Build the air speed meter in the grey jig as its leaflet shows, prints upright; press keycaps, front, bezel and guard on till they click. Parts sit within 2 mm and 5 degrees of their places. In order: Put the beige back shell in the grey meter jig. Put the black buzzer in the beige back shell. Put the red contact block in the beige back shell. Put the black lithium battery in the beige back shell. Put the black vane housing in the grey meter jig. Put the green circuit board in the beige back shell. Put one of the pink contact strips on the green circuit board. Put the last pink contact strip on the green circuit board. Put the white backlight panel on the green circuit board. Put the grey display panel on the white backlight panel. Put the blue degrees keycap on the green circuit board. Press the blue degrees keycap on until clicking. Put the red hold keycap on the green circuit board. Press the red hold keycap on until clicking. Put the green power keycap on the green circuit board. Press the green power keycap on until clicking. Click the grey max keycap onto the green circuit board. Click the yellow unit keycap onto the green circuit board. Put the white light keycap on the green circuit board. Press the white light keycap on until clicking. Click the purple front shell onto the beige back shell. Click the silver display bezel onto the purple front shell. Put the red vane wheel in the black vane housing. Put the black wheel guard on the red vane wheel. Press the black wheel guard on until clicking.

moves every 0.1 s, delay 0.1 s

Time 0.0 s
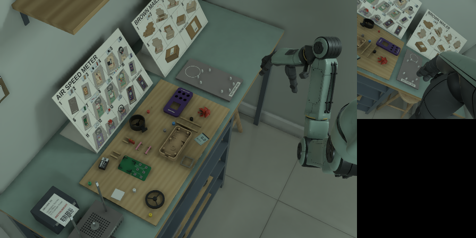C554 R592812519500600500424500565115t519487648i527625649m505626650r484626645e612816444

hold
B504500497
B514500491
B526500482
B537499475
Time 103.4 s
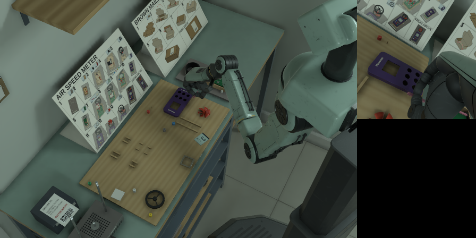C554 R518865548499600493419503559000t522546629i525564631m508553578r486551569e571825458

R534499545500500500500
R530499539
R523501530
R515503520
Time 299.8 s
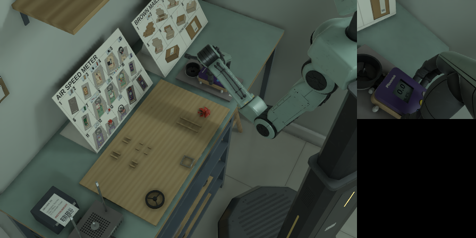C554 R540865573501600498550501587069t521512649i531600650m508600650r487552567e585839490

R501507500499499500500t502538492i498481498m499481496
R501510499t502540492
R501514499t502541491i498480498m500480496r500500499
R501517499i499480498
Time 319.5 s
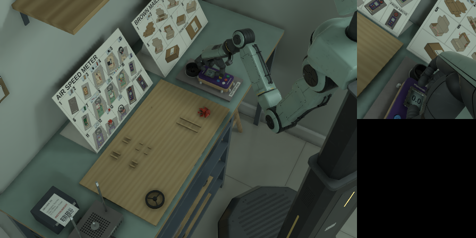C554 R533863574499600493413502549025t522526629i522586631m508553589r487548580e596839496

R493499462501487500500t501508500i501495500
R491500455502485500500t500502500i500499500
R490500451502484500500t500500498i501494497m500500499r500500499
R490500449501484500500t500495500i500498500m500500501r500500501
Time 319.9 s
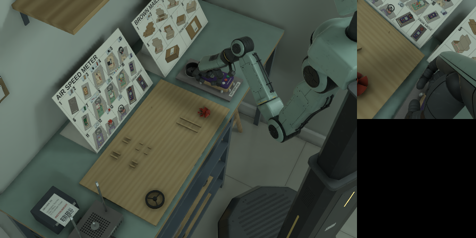C554 R530863559500600496406501534013t523534629i523580631m508553589r487549580e598842488

R491501450501484500500t500499500m500500501r500500501
R492504456501486501500t500503500i500501501
R493507465501489501500t500509497i501492496m500500498r500500498
R495510478500492500500t500501500i500499500m500500499r500500499
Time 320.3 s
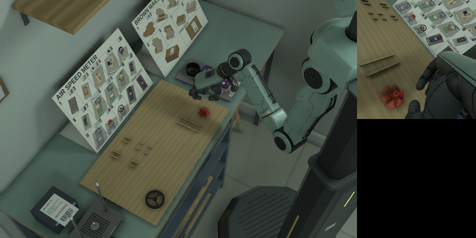C554 R526864536500600500400500509012t522534628i524577630m508552590r487549580e602843477

R498512490499496500500t500500501i500501501
R499508497i499504502m500500501r500500501
hold
hold
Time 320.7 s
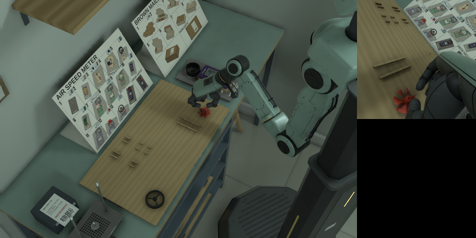C554 R525868532500600500400500504010t522536629i524576630m508552589r487548579e604844474

hold
R500503496
R500506493
R501508495
R500508498
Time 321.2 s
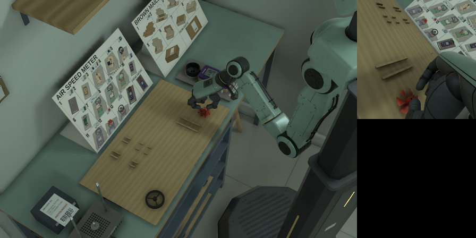C554 R525869530500600500400500504010t522536629i523577630m508552589r487549580e605844472

R500508500
R500507500
R500504500
hold
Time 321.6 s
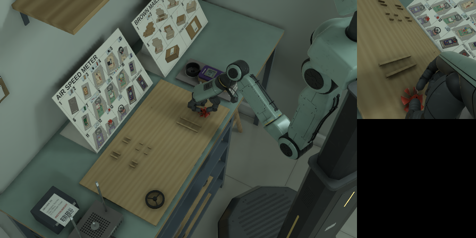C554 R525872530500600500400500504010t522536629i523577630m508552589r487549580e606844471

hold
Rt500502500i500498500
Rt500505500i501495500
hold
Ri501495500
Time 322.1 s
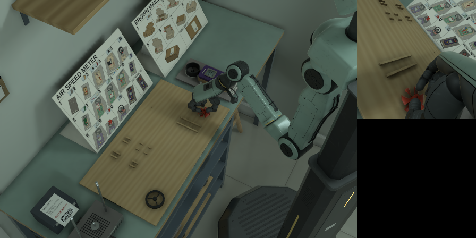C554 R525873530500600500400500504007t523538629i524575631m508552589r487549580e606844471

Ri500495500
Rt500501500i500495500
Rt499503500i500495500
Rt500504500i501495500
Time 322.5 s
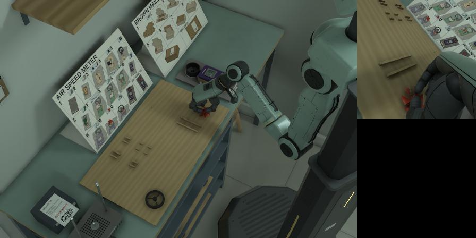C554 R525873530500600500400500504001t523541629i524569631m508552589r487549580e606844471

Rt500500499i500499499
Rt501503498i501497497m500500498r500500498
Rt501504497i501496496m500500496r500500496
R500498500i501496498
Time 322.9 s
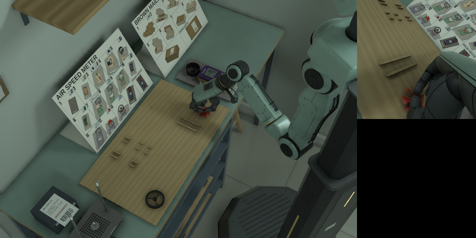C554 R525873530500600500400500504000t522541629i525567631m508552589r487549580e606844471

R500495500t500505498i500495498m500500496r500500496
R500491500m500500496r500500497
R500488500t500503499i501496499m500500496r500500497
R500485502500499500500i500497499m500500496r500501497
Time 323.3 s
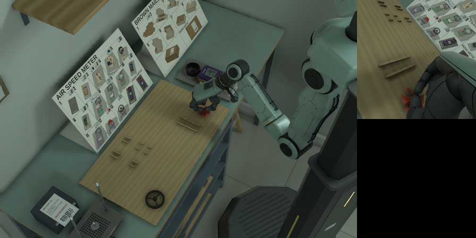C554 R525870530500600500400500504000t522541629i525567631m508553583r487549574e606844471

R499483505m500500498
R497481512500497500500m500501500r500501500
R496480521500494500500m500500502
R494485530500491500500
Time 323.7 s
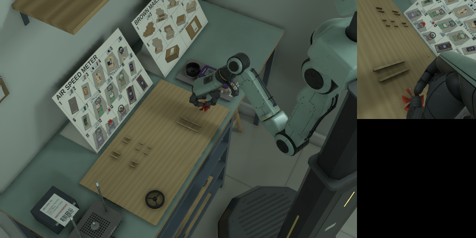C554 R524863532500600500400500501000t522541629i524567631m508553580r487550572e602843476

R493493534499490499500
R493497536499490499500
R493498536500490500500i501496498m500500499
R493499536500490500500t501504498i501496497m500501498r500500499
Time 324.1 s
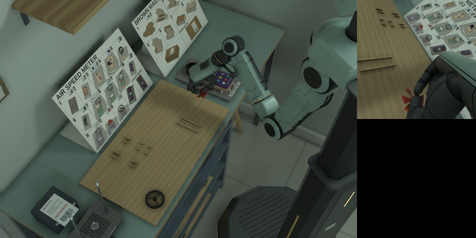C554 R521859547501600499401500486000t522541629i524567631m508553582r487550572e593840492

R494500536500490500500m500501497r500501498
R493500536501490500500t501505498i501495497m500501497r500501497
R493500536501490500500t500505498m500500497r500501497
R493499536500490500500
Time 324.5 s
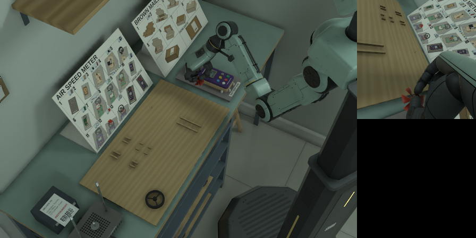C554 R518859563501600499404500471000t523541629i525567631m508554579r487551570e586833508

R493499536500490501500m500500498r500501498
R494500535501490501500
R494502533501491500500
R495506525501493500500
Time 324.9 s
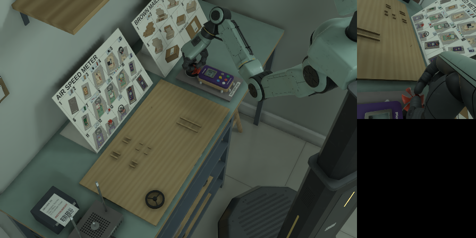C554 R515859579500600499410500455000t523541629i525567631m508554576r487552567e579822524

R497510515501496500500
R499511507
R500509502501500500500
R500505500
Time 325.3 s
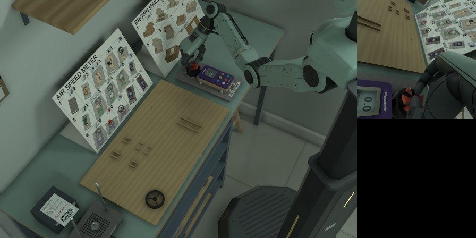C554 R514863587501600499414500449000t523541629i525567631m508554576r487552567e576815532

hold
hold
R500503499501500501500
R501505499
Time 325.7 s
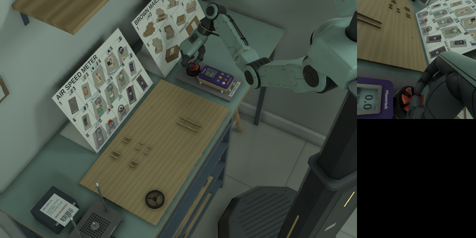C554 R514864587501600500414500449000t523541629i525567631m508554576r487552567e576816531

R501504500
R500502500
R499502500
hold
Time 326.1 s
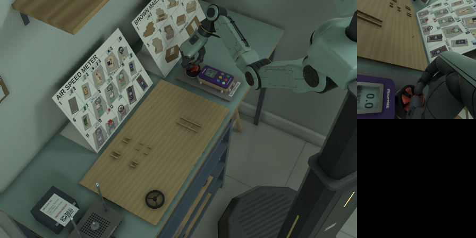C554 R514866587500600500414500449000t523541629i525567631m508554576r487552567e577817530

hold
R500500500
R501501500
hold
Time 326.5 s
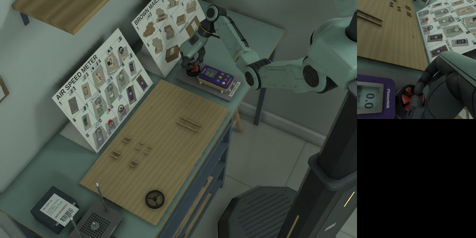C554 R514866587500600500414500449000t523541629i525567631m508554576r487552567e577817530

hold
hold
hold
R499502500501500501500
R499503500502500501500
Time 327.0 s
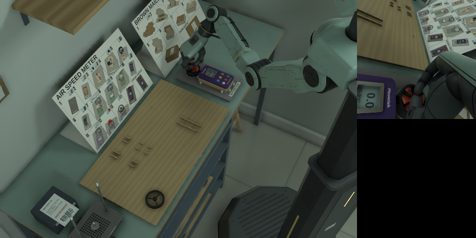C554 R514866587500600500414500449000t523541629i525567631m508554576r487552567e577817530

R500503499
R500503500
R500503500
R500503500
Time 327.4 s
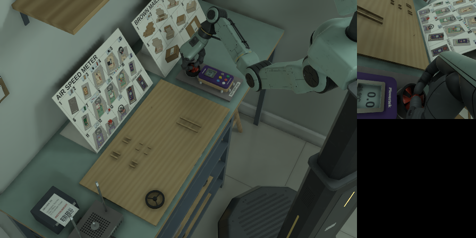C554 R514868587499600502414500449000t523541629i525567631m508554576r487552567e577818529

hold
hold
hold
Rt500503499i500498499
Rt499500500i500499500
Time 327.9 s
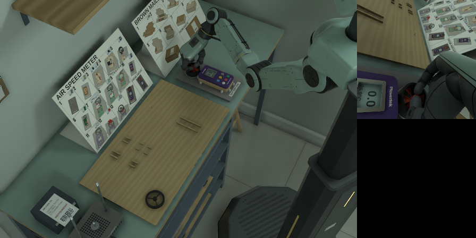C554 R514869587499600502414500449000t523541629i525567631m508554576r487552567e577818529

Rt500499500i500501500
hold
Rt501498500i500502500m500500501r500500501
Rt500496500i499507500m500499506r500498505
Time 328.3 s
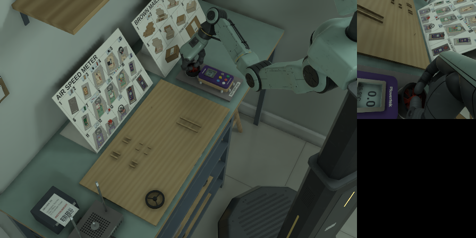C554 R514869587499600502414500449001t522540629i525568631m508554576r487552567e577818529

Rt500495500i499508500m500500507r500499506
Rt500497500m500500507r500499506
Rt500499500m500500507r500499506
Rt500501500m500499506r500498505
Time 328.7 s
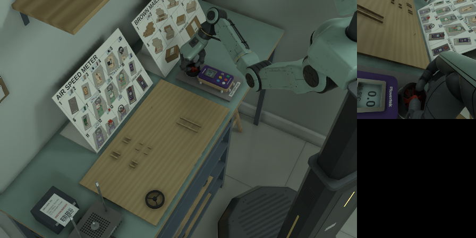C554 R514869587499600502414500449009t523536629i524576631m508553584r487550574e577818529

R500498500r500498504
R500494500
R500490501r500500501
R498488504
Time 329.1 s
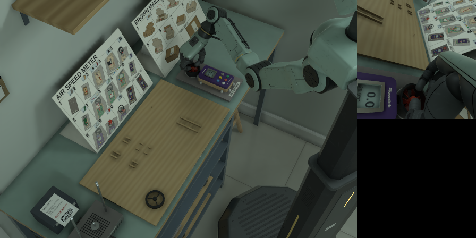C554 R514867587499600502414500449008t523537629i524576631m508552589r487548579e577818529

R497490504
R498495502
hold
hold
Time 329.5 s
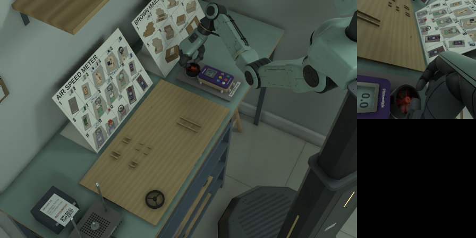C554 R513864588499600502414500449008t523537629i524576631m508552589r487548579e576816531

R499498490500501500500t500499500i500501500
R496497479500503500500
R492498466500506500500
R489499456500508500500
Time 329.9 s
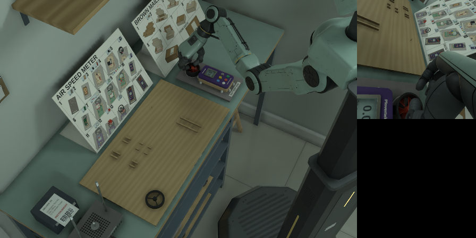C554 R512863582499600502412500452009t522536629i524577631m508552589r487548579e577819527

R488500448499509500500
R487501443499509500500m500500501
R487501440499510500500
R487500440499510500500
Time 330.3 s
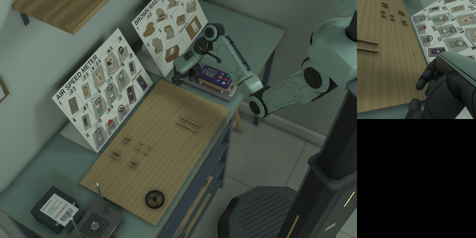C554 R507863562499600503407500463010t522536629i524577631m508552589r487548579e580831509

R487500441499510500500
R486501441499510500500
R487501441499510500500
R487500441499510500500
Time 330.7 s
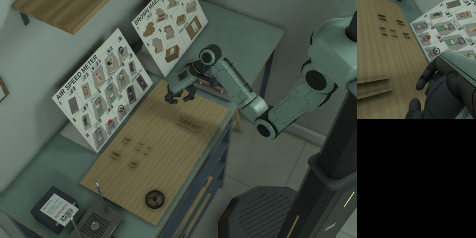C554 R501863535500600502402500479010t522536629i524577631m508552590r487548579e586839490

R487500441499510501500
R487500441499510501500
R487500443499510500500
R487500444499509500500
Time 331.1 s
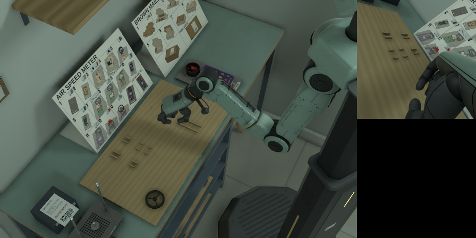C554 R494863505500600501400500497010t522536629i524577631m508552590r487548579e593842477

R488501445499509501500
R488501446499509501500
R488500446499509500500
R488500447499509500500
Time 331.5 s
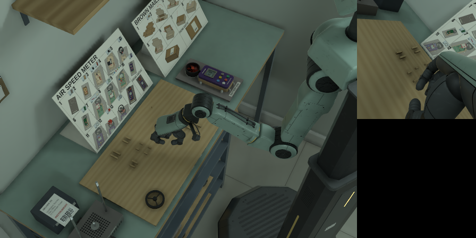C554 R489863484500600501400500510010t522536629i524577631m508552590r487548579e596843471

R488500446500509501500
R488500445500509500500
R487499443499509500500
R486499442499510500500
